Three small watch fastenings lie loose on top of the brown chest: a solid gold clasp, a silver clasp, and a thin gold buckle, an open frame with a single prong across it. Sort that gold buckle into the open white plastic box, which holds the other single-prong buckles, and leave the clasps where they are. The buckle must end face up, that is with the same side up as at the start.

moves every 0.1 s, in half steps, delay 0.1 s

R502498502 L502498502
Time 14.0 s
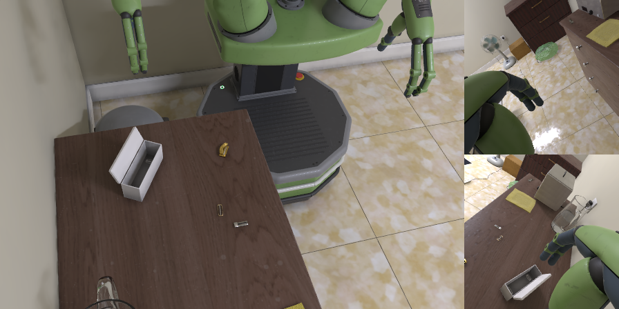C552 R457650435500600500525500403118t515472641i523610644m506610644e473578549 L590655431500600500475500597118t515527641i523390644m506390644e632579538

Ri499500500m500498500
Ri497500500m499475497
Ri495500500m498442479
Ri494500500m500433451
Ri495500500m502456450
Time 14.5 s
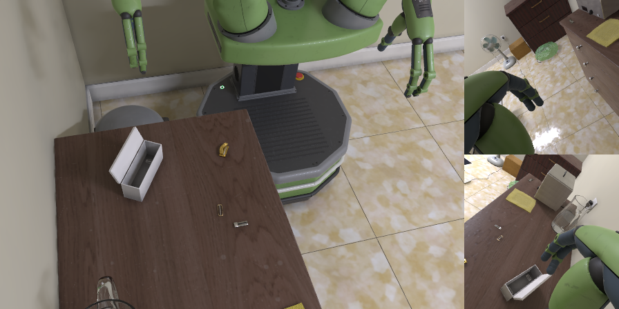C552 R457650435500600500525500403114t515472641i521610644m505591642e472578549 L590655431500600500475500597118t515527641i523390644m506390644e632579537

Rm502484464
hold
Rm500499493
Rt500501500i500499500
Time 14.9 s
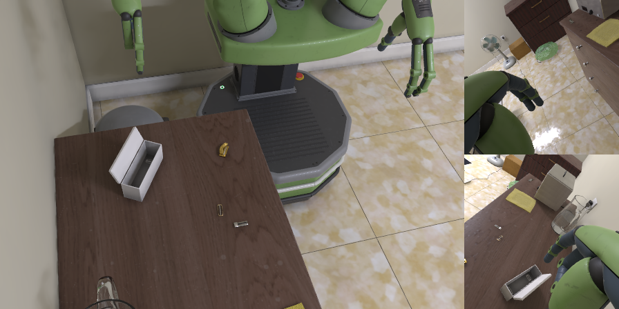C552 R457650435500600500525500403085t515472641i515610644m506534585e472578549 L590655431500600500475500597118t515527641i523390644m506390644e632579537

R508502495500504500500t500506502i500494500
R520508482500512500500t500511502i500488500
R537518465500522500500t500511504i500488500
R552528450500534500500t500511501i500488500
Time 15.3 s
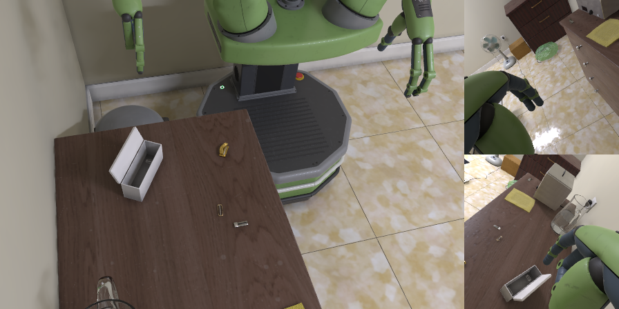C552 R458651434500600500523500403074t515479643i515603644m506533581e473578548 L590655431500600500475500597118t515527641i523390644m506390644e632579537

R561536443500542500500t500509499i500488500
R561538441500546502500t500505498i500488500
R557538443500548500500t500505500i500488500
R555536446498548500500t500506501i500488500
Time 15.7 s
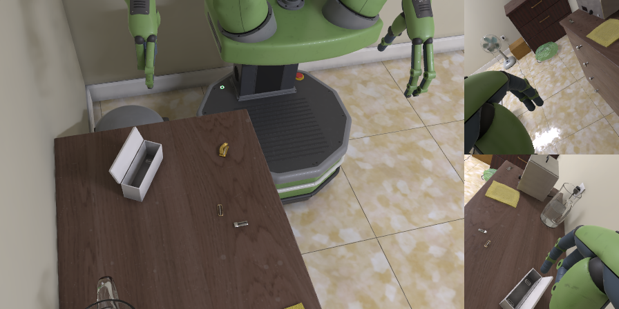C552 R466656426500600501504501400055t515491644i515589644m506533581e475577541 L590655431500600500475500597118t515527641i523390644m506390644e632579537

R553536448498550500500i500488500
R550536450498550500500t500507499i500488500
R548538452500550500500t500507501i500495500
R546538452498550500500t500511502i500495500
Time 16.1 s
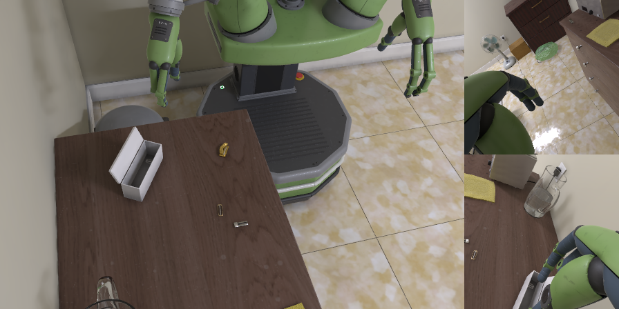C552 R476663416500600501472501404041t515497644i515571644m506533581e474578531 L590655431500600500475500597118t515527641i523390644m506390644e632579538

R546538454498550502500t500512502
R546538454498548502500t499511501i500497500
R544540456500548500500t499511500
R542542457500548500500t499501500i500496499m500499499
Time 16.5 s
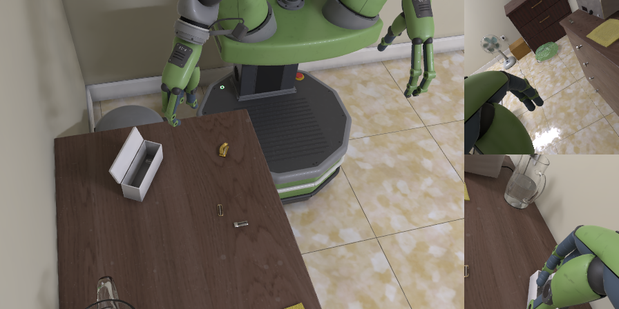C552 R484670407500600501446501416027t516509646i515566644m506534581e471582516 L590655431500600500475500597118t515527641i523390644m506390644e632579538

R544546457500550500500t499501500i500499500m500499500
R544548457500550500500
R544550457500550500500t499506501i500498500m501499499
R542552459500548500500t499502500i500501500m501499500
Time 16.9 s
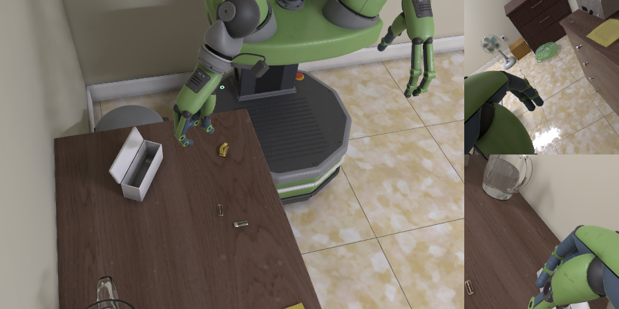C552 R490677400501600501427501432024t516511646i515564644m506534580e472588499 L590655431500600500475500597118t515527641i523390644m506390644e632579538

R544556459500548502500t499504500
R544560459500548502500t499502500i500498499m500499499
R542566459500546500500t499502500i500501500m500499501e538568403
R541570461498544500500i500499500m500499500e538572409
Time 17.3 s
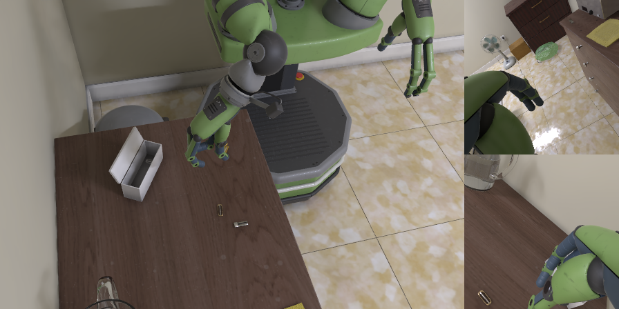C552 R498688392501600501409502459021t516513647i515564643m506534580e477597482 L590655431500600500475500597118t515527641i523390644m506390644e632579538

R535568465498538500500t498503500i500498500m500499497
R530560472500532500500m500500496
R522548480500522500500t499502500i500502501m500499501
R515538487
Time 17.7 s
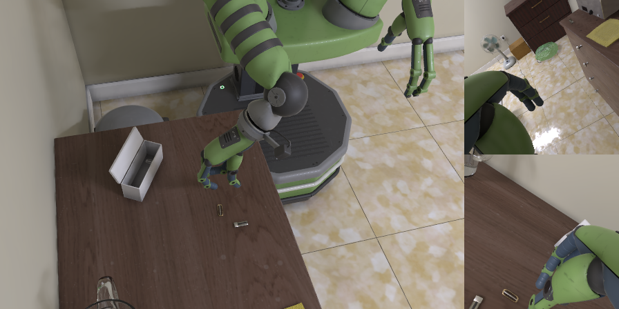C552 R504700385502600501402502482019t516515647i515562643m506535579e483609468 L590655431500600500475500597118t515527641i523390644m506390644e632579538

R511526493i500503500
R506514497
hold
hold
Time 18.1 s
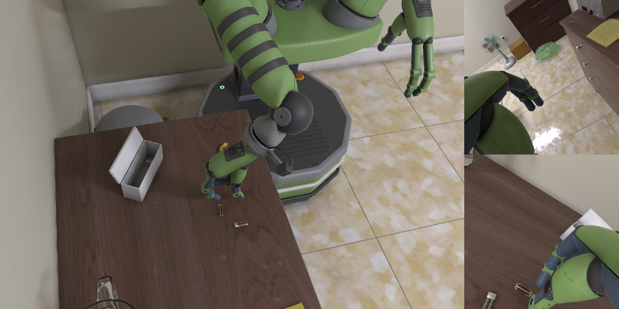C552 R506705383502600501401502487020t516515647i515566644m506535580e486613464 L590655431500600500475500597118t515527641i523390644m506390644e632579538

hold
hold
hold
R500496504
R500494504
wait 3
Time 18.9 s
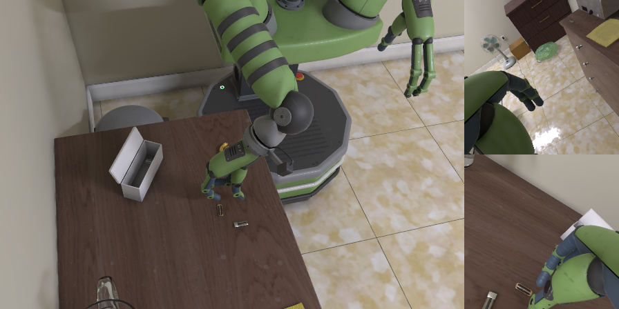C552 R506705383502600501401502487021t516515647i515566644m506535580e486613464 L590655431500600500475500597118t515527641i523390644m506390644e632579538

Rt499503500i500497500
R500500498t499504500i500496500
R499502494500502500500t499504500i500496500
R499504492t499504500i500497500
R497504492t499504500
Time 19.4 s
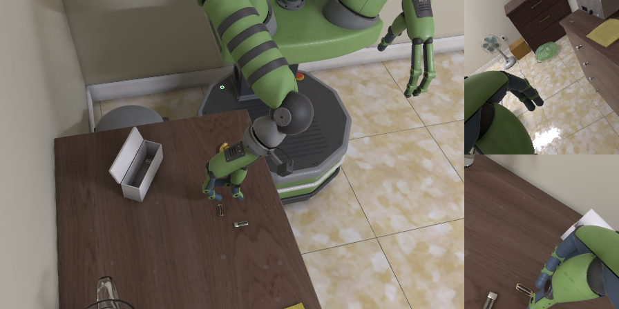C552 R506705383502600501401502487017t516517647i515562644m506535580e486613464 L590655431500600500475500597118t515527641i523390644m506390644e632579538

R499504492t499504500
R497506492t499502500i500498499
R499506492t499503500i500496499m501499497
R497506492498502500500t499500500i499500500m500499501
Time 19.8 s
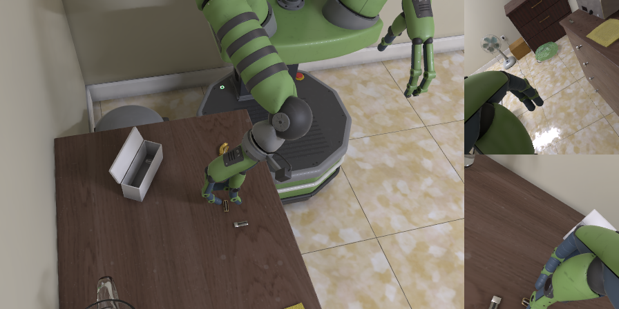C552 R506706381502600501401502488014t516519647i515561644m506535580e487615463 L590655431500600500475500597118t515527641i523390644m506390644e632579538

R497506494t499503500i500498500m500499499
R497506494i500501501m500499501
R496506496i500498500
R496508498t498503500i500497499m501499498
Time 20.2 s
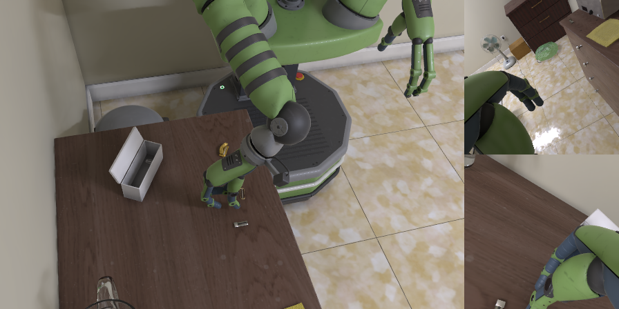C552 R505708380502600500401502489012t516520647i515559643m506534580e487616462 L590655431500600500475500597118t515527641i523390644m506390644e632579538

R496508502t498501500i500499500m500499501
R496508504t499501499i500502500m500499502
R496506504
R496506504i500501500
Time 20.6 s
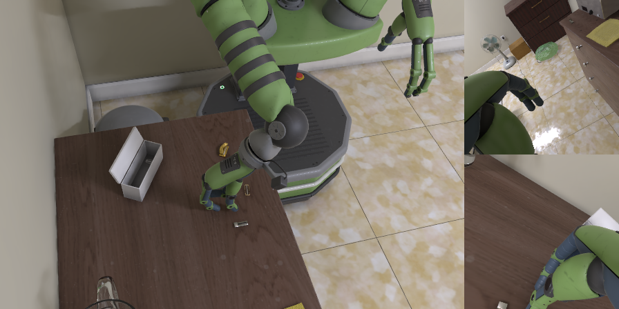C552 R504710379502600500401502489011t516520647i515559643m506534580e487617461 L590655431500600500475500597118t515527641i523390644m506390644e632579538

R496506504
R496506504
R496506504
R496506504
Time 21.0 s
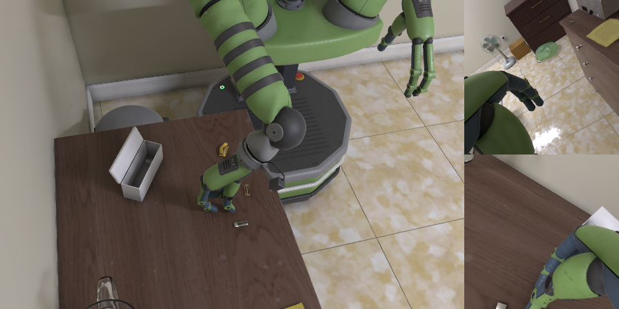C552 R504711379502600500401502489010t517523647i515560643m506534581e486617461 L590655431500600500475500597118t515527641i523390644m506390644e632579538

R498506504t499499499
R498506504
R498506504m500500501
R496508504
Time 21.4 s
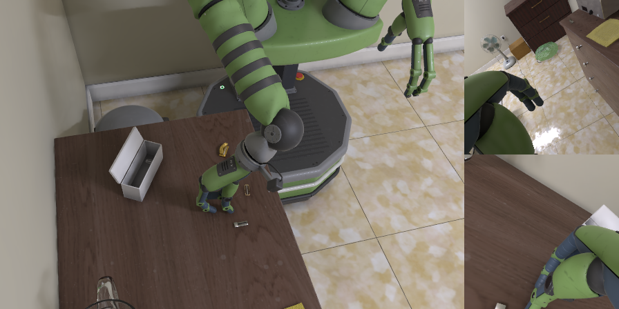C552 R503713380502600500401502488009t517523647i515560643m506534581e486617461 L590655431500600500475500597118t515527641i523390644m506390644e632579538

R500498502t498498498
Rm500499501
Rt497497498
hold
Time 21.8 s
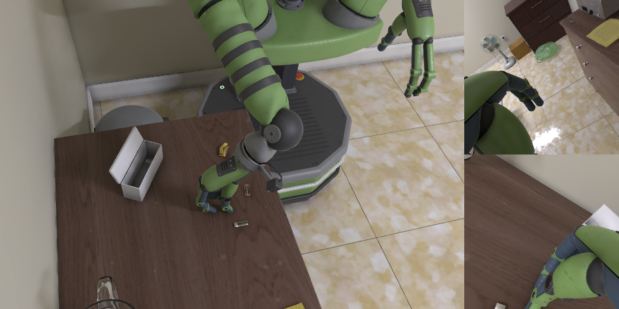C552 R503713380502600500401502488008t517525647i515560643m506535581e486617461 L590655431500600500475500597118t515527641i523390644m506390644e632579538

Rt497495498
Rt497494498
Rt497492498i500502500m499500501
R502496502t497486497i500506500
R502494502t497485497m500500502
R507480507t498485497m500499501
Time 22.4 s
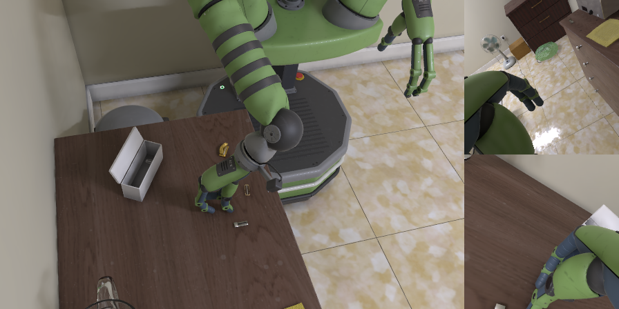C552 R503713380502600500401502489013t515521646i516564643m505535582e486617461 L590655431500600500475500597118t515527641i523390644m506390644e632579538

R513468513t498487497
R533456533t500495497
R554456553500498500500t501499498
R567466564t501499498
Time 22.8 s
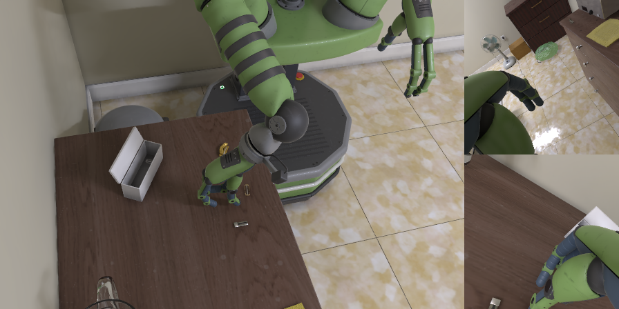C552 R506708383502600500401502488017t515518646i515566644m505534583e486614463 L590655431500600500475500597118t515527641i523390644m506390644e632579538

R567480566500496502500
R557494557
R548500548e510490505
R539504537502498500500
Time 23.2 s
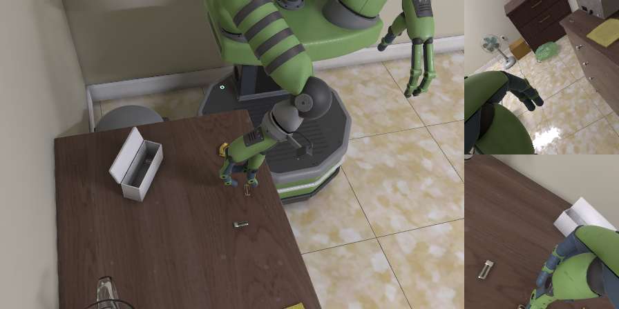C552 R517705393501600500401501487014t517521647i515566644m505534583e489608467 L590655431500600500475500597118t515527641i523390644m506390644e632579538

R530508529
R519506518
hold
R502500504t499495498
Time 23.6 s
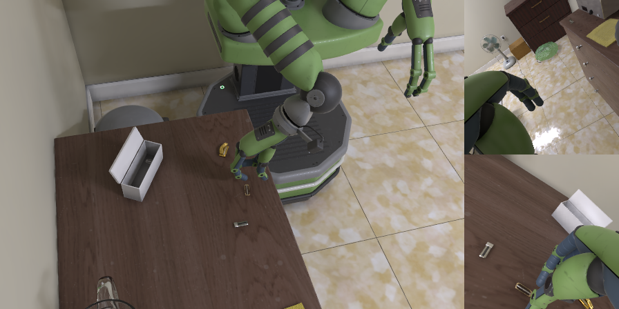C552 R521706397501600500401501486014t517521647i515566644m505534583e490608467 L590655431500600500475500597118t515527641i523390644m506390644e632579538

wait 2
Rt499494499m500500499
Rt499500499i500498500m501500499
R498498498i500496500
R499500494500502500500t499501499i500496500
